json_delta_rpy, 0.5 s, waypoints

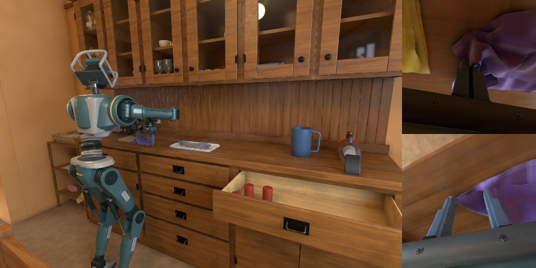R 406 -65 214, 0 0 -100, 17 99 0, 44. L 451 117 222, 0 0 -100, -13 -99 0, 3. Base. Camera -829 -1259 599, 84 50 -20, 51 -86 -3

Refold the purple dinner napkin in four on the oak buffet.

{"right": {"position": {"x": -0.5, "y": 0.1, "z": -15.3}, "rotation": {"roll": 0.4, "pitch": -0.3, "yaw": 0.5}}, "left": {"grip": 0.03}, "base": {"forward": 0.0, "left": 0.1, "turn_left": 0.0}}
